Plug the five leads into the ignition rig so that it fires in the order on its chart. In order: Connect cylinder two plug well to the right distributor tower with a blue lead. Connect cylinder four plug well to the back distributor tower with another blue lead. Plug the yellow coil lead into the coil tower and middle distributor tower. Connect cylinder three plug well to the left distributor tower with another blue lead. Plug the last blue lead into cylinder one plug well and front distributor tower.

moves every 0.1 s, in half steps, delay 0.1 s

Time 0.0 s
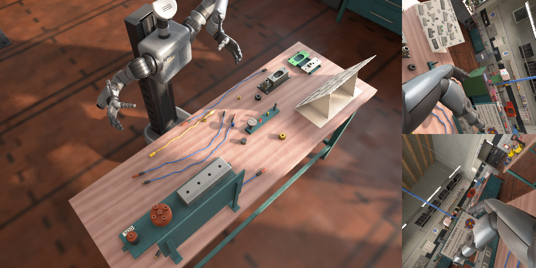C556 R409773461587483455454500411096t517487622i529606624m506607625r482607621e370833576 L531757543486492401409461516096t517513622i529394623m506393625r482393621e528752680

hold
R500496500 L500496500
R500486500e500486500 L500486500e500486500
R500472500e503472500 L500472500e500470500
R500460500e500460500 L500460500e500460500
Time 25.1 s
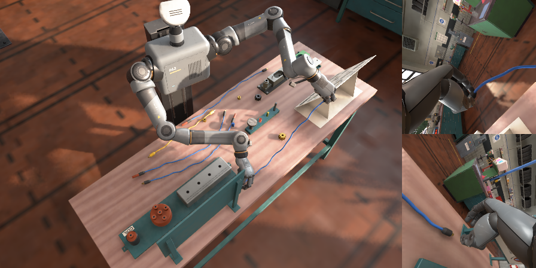C556 R545836403471588463557485419032t517523624i526571625m506571625r487540567e454790450 L642769477545588516443515581009t514469623i524442625m506445624r486457556e587732578

Li499509497
R500500500
hold
hold
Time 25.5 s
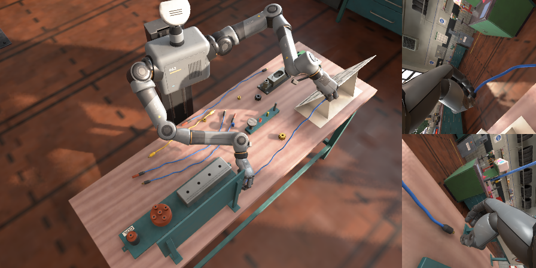C556 R545838403470588463557485419032t517523624i526571625m506571625r487540567e455791450 L644767478545588516443515581009t514469623i524442625m506445624r486457556e587730579

hold
R503508505500492500500t500497500i500502500m500502500
R508518510500484500500t500494500i501506500m500505500
R509524513501480498500
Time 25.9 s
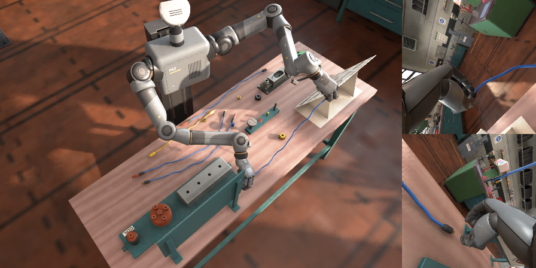C556 R545838404471588462559485421032t517522624i526571625m506572625r487540567e454791450 L643767478545588516443515581009t514469623i524442625m506445624r486457556e587730579

R510530515501476498500
R509536513500480500500i500501500e486504496
R506540508500486500500
R503530503
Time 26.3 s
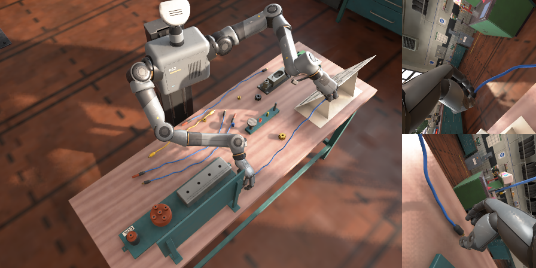C556 R547845407478588458571485431043t517517624i526577625m506576625r487540567e451792450 L643767478545588516443515581009t514469623i524442625m506445624r486457556e587730579

R501518502
R500510500
R496512499
hold
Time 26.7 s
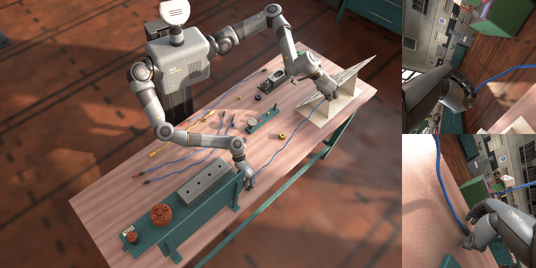C556 R548849407479588458573485433043t515517624i526577625m506576625r487540567e451793451 L643767478545588516443515581009t514469623i524442625m506445624r486457556e587730579

Rt503500500
Rt504499500
hold
Rt505499501
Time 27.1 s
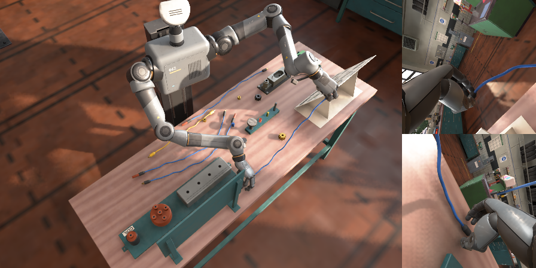C556 R548849407479588458573486433042t514518623i526577625m506576625r487540567e451793451 L643767478545588516443515581009t514469623i524442625m506445624r486457556e587730579

Rt504502501i500497500m500497500 L501500498
R499508498t503504501i500495500m500495500
R498506499t502505500i500495500m500495500
R498508499t502505500i500495500m500495500
Rt502505500i500495500m500495500
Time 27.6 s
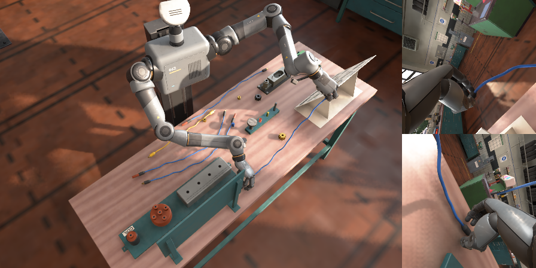C556 R548849408479588458573486433036t514519624i526572625m506572625r487540567e451793451 L643767478545588516443515581009t514469623i524442625m506445624r486457556e586730579

Rt503505500i500495500m500495500
R499510496t503506500i500495500m500495500
Rt503506500i500495500m500495500
R499510496t503507500i500495500m500495500
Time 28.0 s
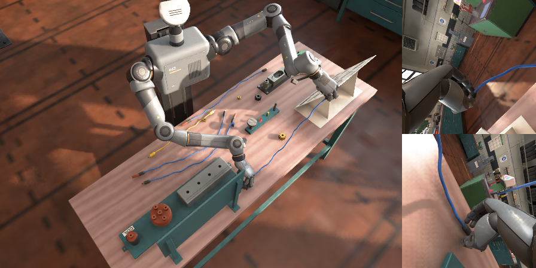C556 R548849408479588458573486433029t514520624i525566625m506566625r487540567e451794451 L643767478545588516443515581009t514469623i524442625m506445624r486457556e586730579

Rt503507500i500495500m500495500
R499510496t504508500i499494500m500495500
R499510496t504508500i499494500m500495500
Rt504508500i499494500m500494500
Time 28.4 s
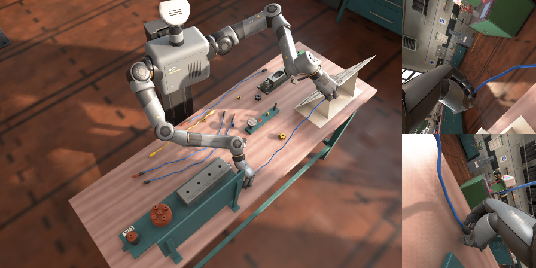C556 R548849408479588458573486433019t513524624i525561625m506559625r487540567e451794451 L643767478545588516443515581009t514469623i524442625m506445624r486457556e586730579

Rt503507500i499493500m500494500
Rt502506499i500496499m500498499
Rt503514495i499492496m500495496r500500498
Rt504523492i499488494m500491494r500500497
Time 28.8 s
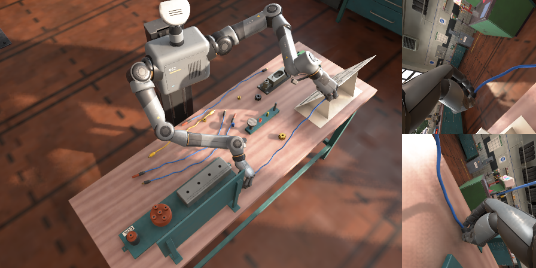C556 R548849408479588457573485433011t515529624i524557626m506556626r487540567e451794451 L643767478545588516443515581009t514469623i524442625m506445624r486457556e586730579

Rt504524491i499486494m500489494r500500497
Ri499485494r500500497
Rt503523492r500500497
Rr500500497
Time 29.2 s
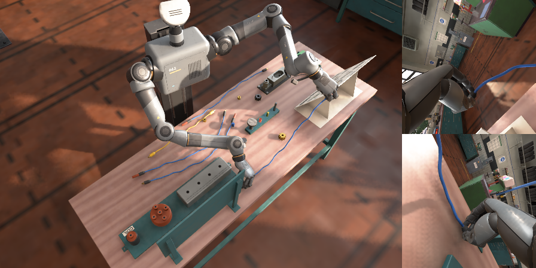C556 R549849407480588457573484433008t515531623i524558625m506556624r487540563e451794451 L643767478545588516443515581009t514469623i524442625m506445624r486457556e586730579

Rr500500497
hold
Rr500501497
hold
hold
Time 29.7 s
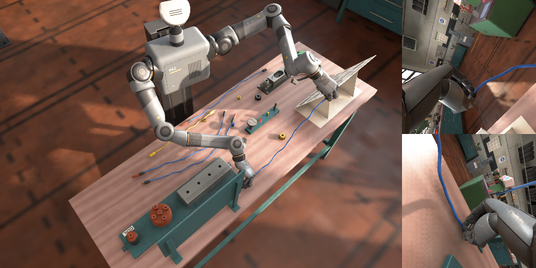C556 R549849407480588457573484433008t515531623i524558625m506556624r487541558e451794451 L643767478545588516443515581009t514469623i524442625m506445624r486457556e586730579

Rr500501499 Le504512499
Le508530500
L501502498e511544497
L501502498e512556495
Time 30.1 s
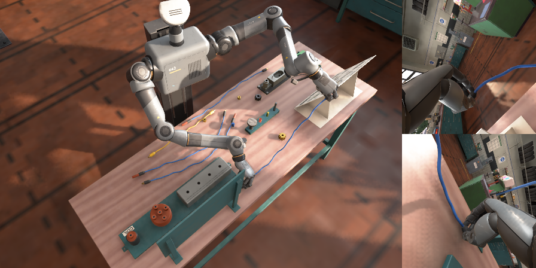C556 R548849407480588457573484433008t515531623i524558625m506556624r487542557e451793451 L643767478545588516443515581009t514469623i524442625m506445624r486457556e587733579

Le512566495
Lt502485496e511568491
hold
hold
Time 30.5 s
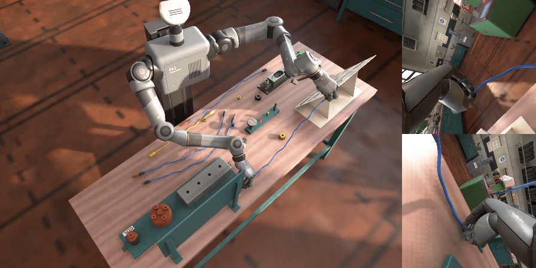C556 R549849407480588457573484433008t515531623i524558625m506556624r487542557e451793451 L643767478545588515443515581009t514469623i524442625m506445624r486457556e590747578

hold
L499500498
hold
R496506499 L497502497499500502500
R496494499 L482506491496500505500
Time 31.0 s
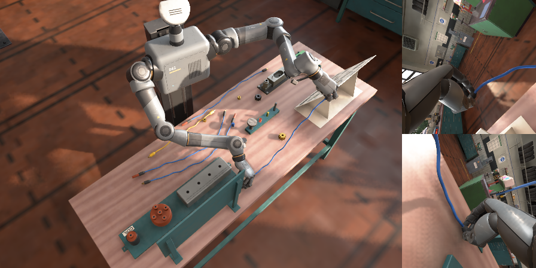C556 R549849407480588457573484433008t515531623i524558625m506556624r487542557e451793451 L643767478545588516443515581009t513469623i524443625m506445624r486457556e590748577

R498480501 L462510486493500511500
R501460502t502519494i499487495m500490495r500501500 L445514483490500514500
R503444503501500498500t502515495i499489496m500492496 L432518481488498515500
R506430508504500493500 L423520479485498519500
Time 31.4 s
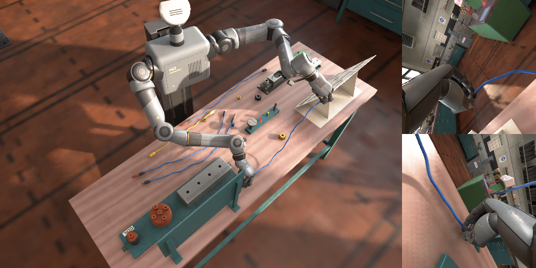C556 R548845408479588458573485433008t515531623i524557625m506556624r486542557e451792450 L636770475539591511442515580009t513469623i524443625m506445624r486457556e590750577

R506418510509502488500 L416524475483498522500
R494412507516504479500e472488474 L410526473483498522500
R477414500520506474500 L408526473482500522500
R444432485522506473500t502518495i499489496 L408526471482500522500
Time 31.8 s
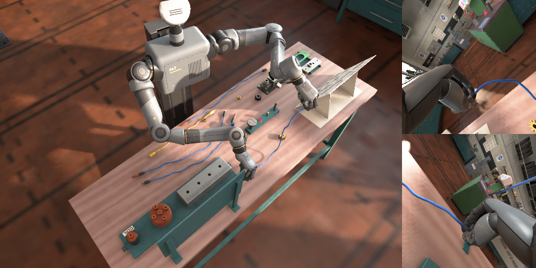C556 R549828410488593464570483431009t514531623i524557625m506555624r486543557e446790446 L617775470524597500438515577009t513469623i524443625m506445624r486457556e590757577

R414454474522504473500t503520494i499488495m500491495 L410526473482498522500
R397470466520504474500t503522493i499486495m500489495 L408526473482498522500e496532491
R394480463519506476500t504523492 L408526473483498522500
R394486463519506476500 L410528473483500522500
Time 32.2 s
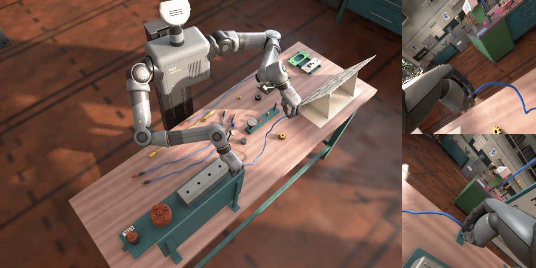C556 R533816405507598480564480426009t514531623i524557625m506555624r486543557e425793443 L596781463508599486435516574009t513469623i524443625m506445624r486457556e589765575

R396488463519504476500i499486494m500489494e386496521 L412530474482500522500
R394488463518504478500e389486526 L410528473482498522500
R394488465518504478500e396482532 L410526473482498522500
R394490465517506478500e403478538 L410528473482500522500
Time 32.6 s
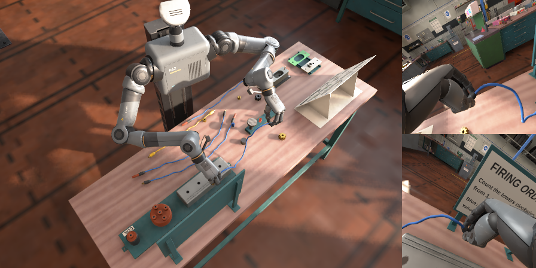C556 R510813397524597493558480421008t514531623i524556625m506555624r486543557e400792448 L576787457492596473432514571009t513469623i524443625m506445624r486457556e587775571

R394492463517506478500 L408530473483500522500
R394492463519504476500 L408530473484498521500e467572468
R392492462519504476500 L410530473482498522500e458576470
R394492463518504478500 L410530473482498522500t504484495
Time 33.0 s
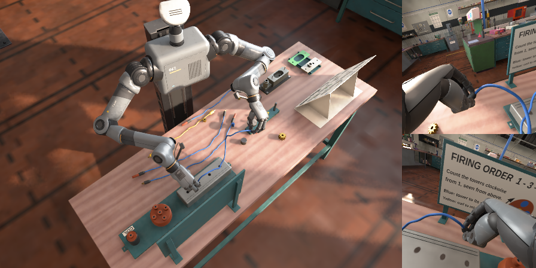C556 R487811389541591505551482416008t514531623i524556625m506555624r486543557e380786456 L555793450477589460429512569009t513469623i524443625m506445624r486457556e582788565

R394492463518504478500 L410530473482500522500
R394492463519504476500 L410530473482500522500
R396492465519506476500 L408530473482498522500
R397492466518506478500 L408530473482498522500e442550484
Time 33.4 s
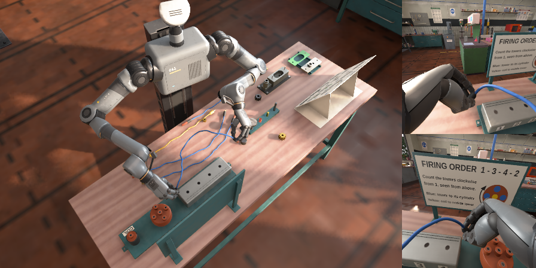C556 R464809381556581515546485412008t514531623i524556625m506555624r486543557e367776464 L535800444463577448426509567009t513469623i524443625m506445624r486457556e572802560

R396492465518504478500 L410532471482500522500e441542488
R396492463519502476500 L416534467482500522500e435542488
R400494462520504474500 L424534460482498522500t504483495i499509496m500509495e433538486
R413498453520504474500 L442534453484498520500t504480494i499511495m500510494e445528483
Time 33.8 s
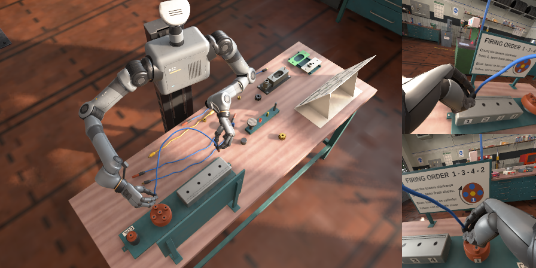C556 R441807373570567523540490409008t514531623i524556625m506555624r486543557e365779468 L515806437452562438424506565009t513469623i524443625m506445624r486457556e558813557

R436506445520504474500 L464534449487500517500t504478493i499512495m500511494
R486514446514504481500 L492530446491500512500t504477492
R529522454509502488500t504520494i499489496m500491496 L514524448494500507500
R545520465506502493500t505522493i499487495m500490495 L522518456496500505500
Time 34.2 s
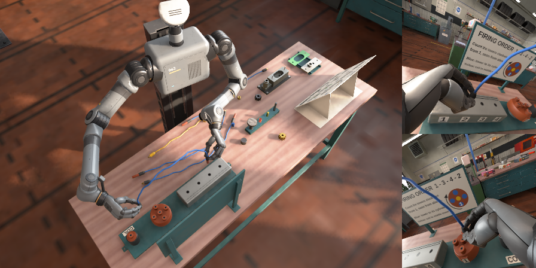C556 R428807362582550529536495407008t514531623i524556625m506555624r486543557e374783460 L505813425445549432423503564009t513469623i524443624m506445624r486457556e548817552

R540516474503502497500t504517495i499490496m500492496 L520514464496498505500e500498477
R528512481502502499500 L514510473t504481494i499510496m500510494
R520508487 L507506481498500501500t504485496i499509497m500508496
R510504492 L505504491
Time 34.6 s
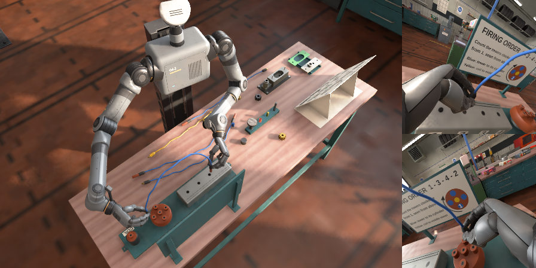C556 R437811356584545530535497406009t514531623i524557625m506555625r486543557e383784453 L509816416444546431423502563008t513469623i524443624m506445624r486457556e547817547

hold
Lt503484496
hold
hold
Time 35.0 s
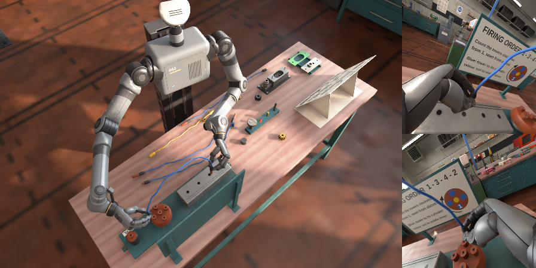C556 R438812355584545530535497406009t514530623i524557625m506555625r486543557e384784452 L510817415444545431423502564009t514470624i524443624m506445624r486457556e547817546

hold
R501500502
R502506507503500503500 L496502501502500499500
R506514510504500507500 L492506500
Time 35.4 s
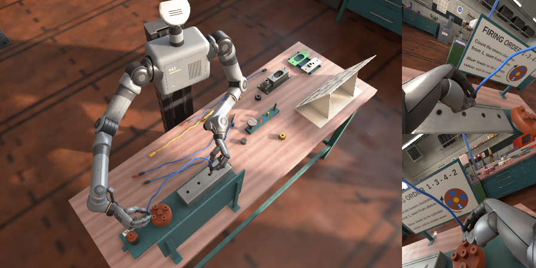C556 R438812355584545530535497406009t514530623i524557625m506555625r486543557e384785452 L510817415444545431423502564009t514470624i524443624m506445624r486457556e547817546

R507522512506500510500 L488508499502500499500
R507526512506500510500 L488508499504500499500
R504530507504500507500 L492508498
R501532502 L498510499
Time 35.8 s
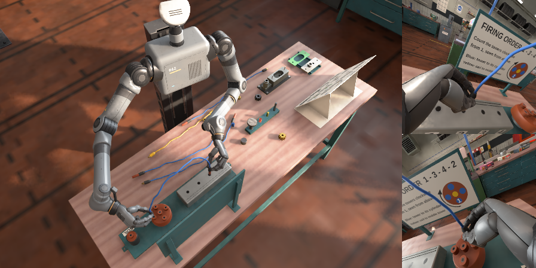C556 R439816357581549532535503406009t514530623i524557625m506555625r486543557e382785453 L508818415444547432423501564009t514470624i524443624m506445624r486457556e546817545

R502526501 L500512500
R502518501 L502512501
R500510500 L502510501
R499508502 L499508502
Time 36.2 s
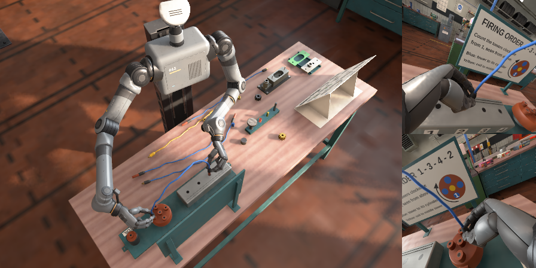C556 R439822358580550532535504406009t514530623i524557625m506555625r486543557e384786453 L507821415444548432423501564009t514470624i524443624m506445624r486457556e545818546

R499506502 L499506502
R500506500 L500504500
hold
R500504500t503519494i499488495m500491495
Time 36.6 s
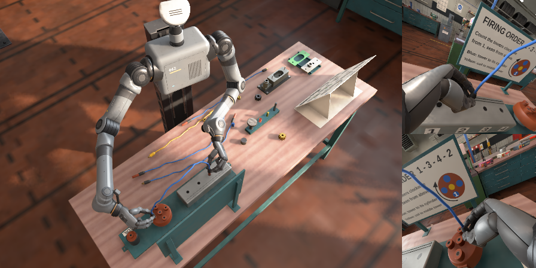C556 R439823358580550532535504406009t515530623i524557625m506555625r486543557e385787453 L507822415444548432423501564009t514470624i524443624m506445624r486457556e545818546

Rt503521493i499487495m500490495 L500500500
Rt503523492i499486494m500489494
hold
L500502500
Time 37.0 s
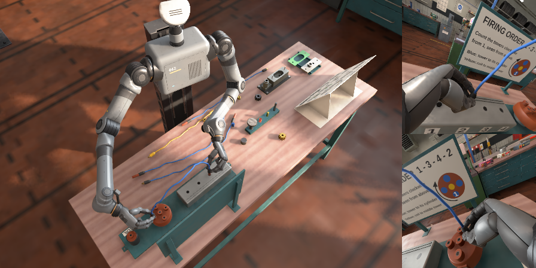C556 R439823358580550532535504406008t515531623i524557625m506555624r486543557e385787453 L507822415444548432423501564009t514470624i524443624m506445624r486457556e545818546

R499506502 L500506500
R499508502 L500508500
R500510500 L500510500
R500512500 L500512500
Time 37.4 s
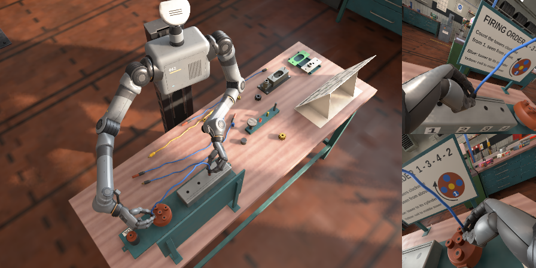C556 R439824358580550532535504406008t514531623i524556625m506555624r486543557e385787453 L508824415445548432423501564009t514470624i524443624m506445624r486457556e544818546

R499514502 L500516500
R500516500 L501518498t503482495
R500518500 L499518498t503480494i499510496m500509495e500500500
R499518502 L499516498t503478492i499511495m500510494
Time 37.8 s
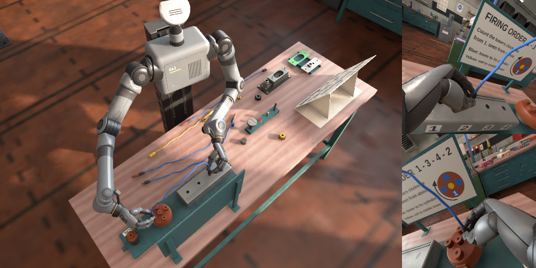C556 R439825358581550532535504406008t515531623i524556625m506555624r486543557e386787452 L508826415444547432423501564009t514469624i524443625m506445624r486457556e543819547

R500516500501500502500 Lt503477492i499512495m500511494
hold
hold
hold
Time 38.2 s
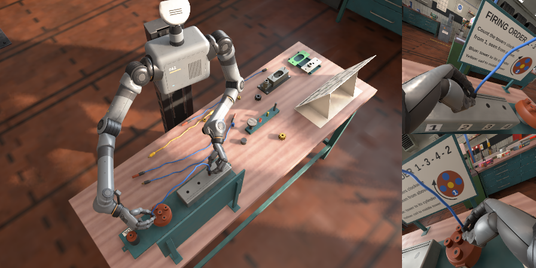C556 R439826358580550532535504406008t515531623i524557625m506555624r486543557e386787452 L508827415444547431423501564008t514469624i524443624m506445624r486457556e543818547

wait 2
L501506498t502483495i499509497m500509496
L501502498t501494499i500503499m500503499
Lt500501500i500499500m500499500
L499502498t500501500
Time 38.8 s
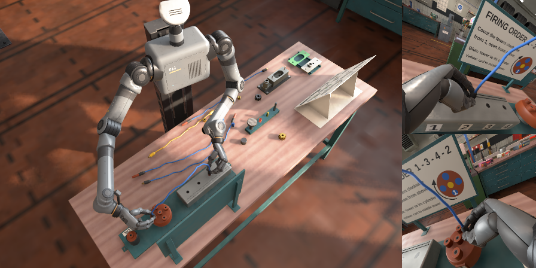C556 R439826358580550532535504406008t515531623i524557625m506555624r486543557e386787452 L508827415444547432423501564009t514469624i524442625m506445624r486457556e543818547

Lt500502500i500499500m500497500
Lt500502500i500498500m500497500
L499498498t501505500i501494500m500492500r500501502
L497492497t502503500i501493500m500492500r500501505
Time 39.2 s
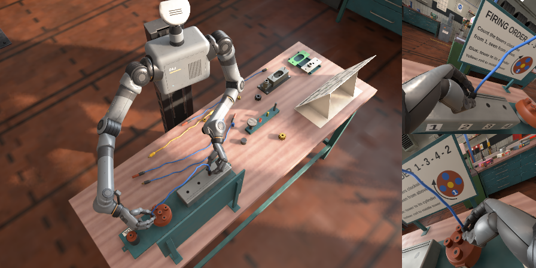C556 R439826358580550532535504406008t515531623i524557625m506555624r486543557e386787452 L507827415444548432423501564015t514472624i525440625m506442624r486457556e543818547

L495488495t502500500i500495500r500501505
L493488494r500501505
L495490496t501498500r500501505
L497492497r500501504
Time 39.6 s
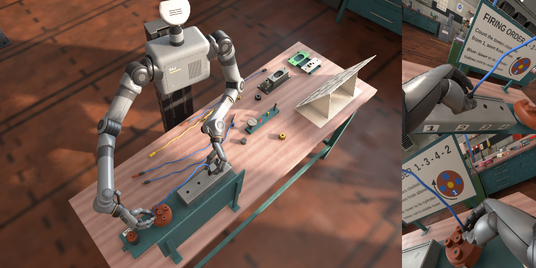C556 R439826358580550532535504406008t515531623i524557625m506555624r486543557e386787452 L506824415444548432423501564023t516473624i525434625m506434624r487459562e543818546

R499512502 Lr500501503
hold
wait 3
L501502496
hold
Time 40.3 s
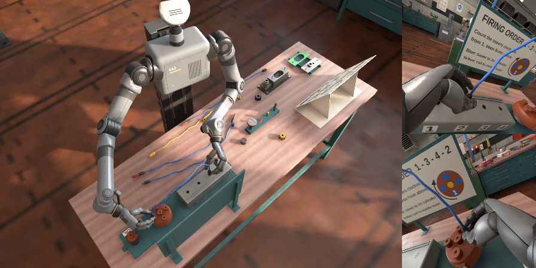C556 R439826358580550532535504406008t515531623i524557625m506555624r486543557e386787452 L506823415444548432423501564022t516472624i525434625m506434624r487460566e543818546

Rt502523492
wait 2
Lt500494500i500505500m500504500
hold
Lt500494500i499505500m500504501
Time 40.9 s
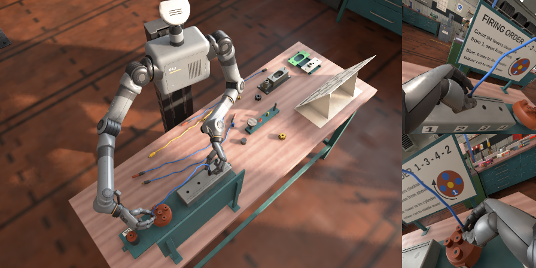C556 R439826358580550532535504406008t515531623i524557625m506555624r486543557e386787452 L506823414444548432423501564017t516470624i525436625m506436624r487460566e543818545

Lt500494500i499506500m500504501
L501502498t500500499i499505500m500505500
Li499506499m500501499
Li499506500
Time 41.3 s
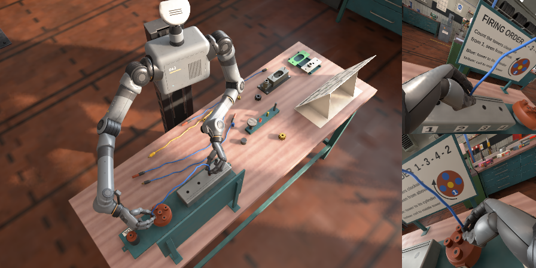C556 R439826358580550532535504406008t515531623i524557625m506555624r486543557e386787452 L506823415444548432423501564010t516467624i524443625m506439626r487460566e543818545

hold
Lt501490497i500503498m500507498r500500499
Lt502481494i499507496m500511496r500500497
Lt503478492i499509495m500512495
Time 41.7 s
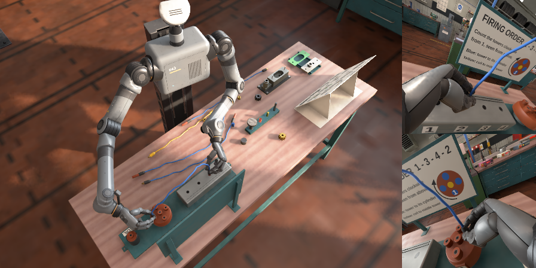C556 R439826358580550532535504406008t515531623i524557625m506555624r486543557e386787452 L506823414444548432423501564007t517467623i524446624m506440625r487460566e543818545

Lr500500497
Lt503479492m500512495r500500497
L501502498t503476491i499510496m500513494r500500497
L501504498t503473489i499512495m500515493r500500497
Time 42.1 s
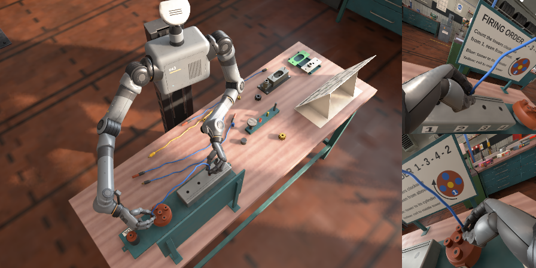C556 R439826358580550532535504406008t515531623i524557625m506555624r486543557e386787452 L506823414444548432423501564005t517465623i524447624m506440625r487460562e543818545

Lt504472487i499513494m500516492r500500497
Li499514494
L501506498t504472488r500499498
L501508498
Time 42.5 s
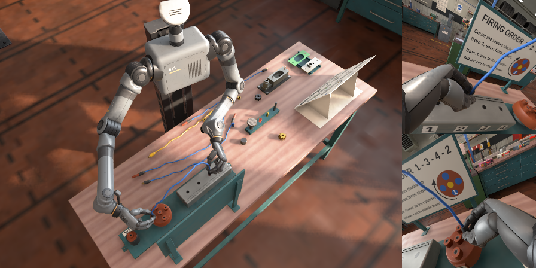C556 R439826358580550532535504406008t515531623i524557625m506555624r486543557e386787452 L506823414444547432423501564004t517464623i524447624m506440625r487460558e543818545

L501514498
L501520498t503471487m500517492r500499499
L501524498
L501528498
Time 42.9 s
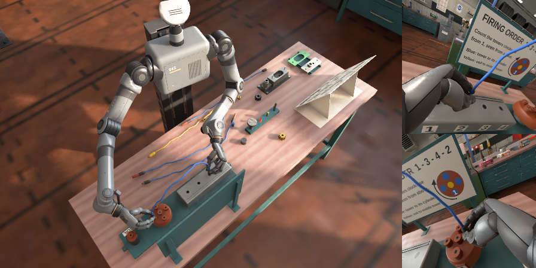C556 R439826358580550532535504406008t514531623i524557625m506555624r486543557e386787452 L506825414444547431423502564004t517464623i524447624m506440625r487458557e543819546

R500512500 L501530498e499502502
L501530496
L501530496
L503532497
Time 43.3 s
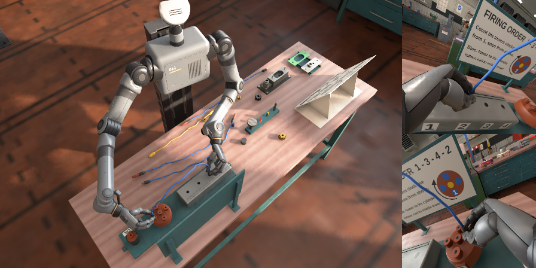C556 R439826358580550532535504406008t514531623i524557625m506555625r486543557e386788452 L506827414444547431423502564004t518464623i524446624m506440624r487458557e542819546

L503536497
L503538497
hold
hold
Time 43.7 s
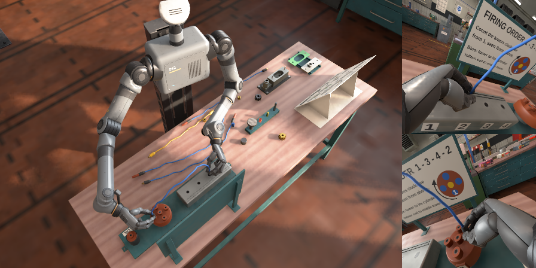C556 R439826358580551531534503406008t514531623i524557625m506556625r486543557e386788452 L506827414444546431423503564004t518464623i524446624m506441624r487458557e542819546

hold
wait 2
R501508498t501511497i500493498m500494497 L503526497t502475489i499512495m500514494r500500501
R501502498t500499500i500499500m500499500 L503516497t500488495i500501498m500505497r500501504
R501500498i500501500m500501500 L503510497t499505500i501492500m500495500r500503507
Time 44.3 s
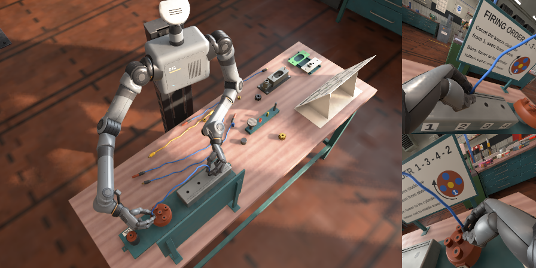C556 R439826358580551531534504406009t514531623i524557625m506556625r486543557e386788452 L506827414444546431423502564004t518464623i524446624m506440624r487458557e542819546

Rt500499500i500501500m500502500 L503504497t499511501i501486501m500491501r500502507
Rt500499500i500502500m500502500 L503500497t498512501i501486501m500491501r500500506
R498500499t500498500i500503500m500503500 L502496499t498510501i501492500m500495500
R492498498t501492500i501510500m500511500r500498504 L504496507t499503500
